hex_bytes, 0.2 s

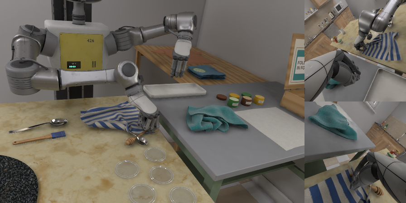R 38 477 730, 0 100 0, 82 0 -57, 0, tips 18 41 124, 19 59 125, 7 48 67, -11 47 60. L 140 314 953, 1 100 9, 11 -9 99, 0, tips 18 -46 133, 26 -56 136, 6 -55 134, -11 -55 131. Base. Camera 1245, 6 44 90, 99 -13 0

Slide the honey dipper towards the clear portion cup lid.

7FD8037F7800800800FFF7FF7F38027FD80F802800800800800800800800800800800800800FFF800800800800800800800800800800800800800800800
